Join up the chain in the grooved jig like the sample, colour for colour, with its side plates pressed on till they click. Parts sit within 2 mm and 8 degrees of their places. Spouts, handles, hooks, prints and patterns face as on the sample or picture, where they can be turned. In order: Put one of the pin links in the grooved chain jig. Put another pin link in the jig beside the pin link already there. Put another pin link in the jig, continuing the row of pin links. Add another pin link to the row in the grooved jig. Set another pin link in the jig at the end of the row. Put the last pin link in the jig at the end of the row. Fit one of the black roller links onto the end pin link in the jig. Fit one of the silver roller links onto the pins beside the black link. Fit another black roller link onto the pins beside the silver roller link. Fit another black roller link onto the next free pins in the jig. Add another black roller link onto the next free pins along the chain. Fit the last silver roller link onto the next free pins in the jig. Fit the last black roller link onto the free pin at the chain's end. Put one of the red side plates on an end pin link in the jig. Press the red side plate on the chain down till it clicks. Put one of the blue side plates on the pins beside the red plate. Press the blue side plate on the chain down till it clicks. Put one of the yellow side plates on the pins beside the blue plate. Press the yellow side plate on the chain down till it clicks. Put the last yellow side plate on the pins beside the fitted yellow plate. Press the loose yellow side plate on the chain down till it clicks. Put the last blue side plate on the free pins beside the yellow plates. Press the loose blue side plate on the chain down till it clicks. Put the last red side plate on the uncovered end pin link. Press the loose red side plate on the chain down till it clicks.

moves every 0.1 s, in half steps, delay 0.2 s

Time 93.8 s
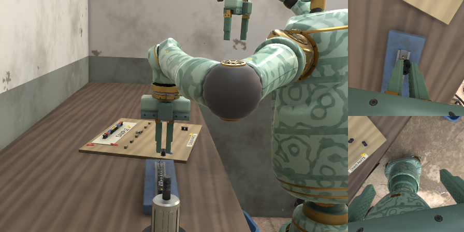C513 R552508586499600501559500581110e611468626 L496573459500600501600500503011e530526397

L499508440e555522487
L500512468
L499508486
hold
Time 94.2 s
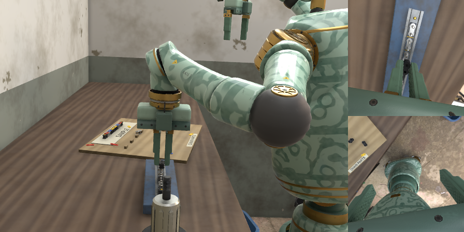C513 R553508586499600501559500581110e611468626 L496575448500600500600500503011e543532394

hold
hold
L500502500
L500506500
L500508500
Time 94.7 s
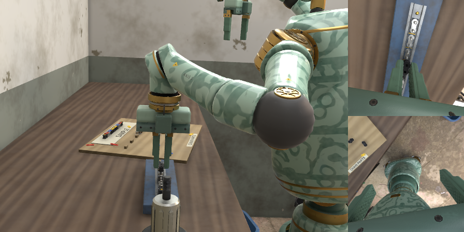C513 R552509586499600501559500581110e611468626 L496575448500600499600500503011e543532394

L500508500
L500510500
L500514500
L502514501
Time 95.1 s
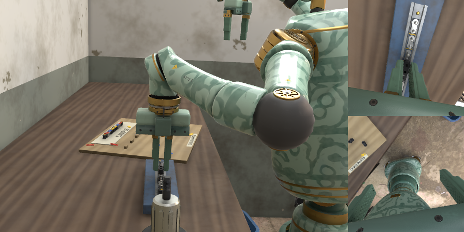C513 R553509586499600501559500581110e611468626 L496577448500600499600500503011e543532394

L500512500
hold
L501502498
hold
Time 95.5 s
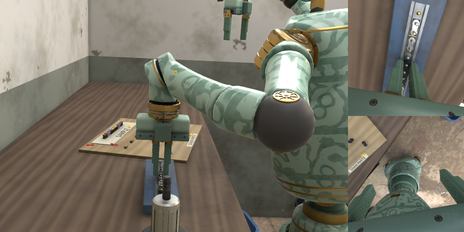C513 R553509586499600501559500581110e611468626 L496580448500600499600500503011e544533394

hold
hold
hold
L502500501500500500509
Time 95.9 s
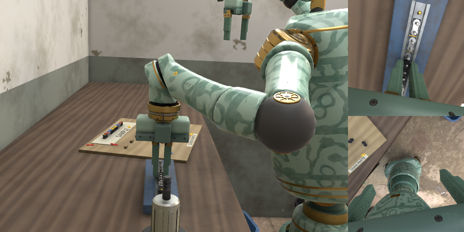C513 R552509586499600501559500581110e611468626 L496580448499600499600501503011e544533394

Le502508501
hold
hold
hold
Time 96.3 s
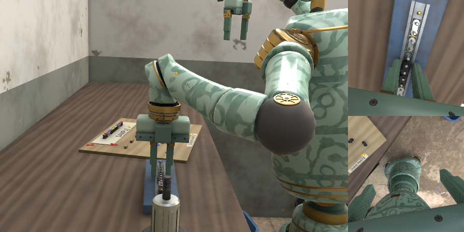C513 R552509586499600501559500581110e611468626 L496580448500600500600500503020e544534395

hold
L500486500
L499474502
L500474516
L503478536500502500500
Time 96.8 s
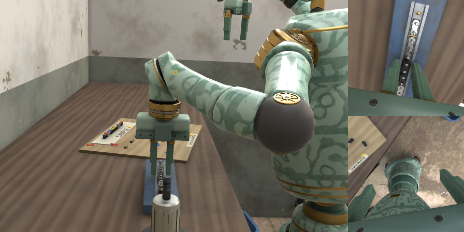C513 R553508586499600501559500581110e611468626 L496576448499600499600501504020e543533394

L504488564500504500500e437474515
L502496588500504500500e409464527
L504498600500504500500e394454542
L504498605500504500500e388436554
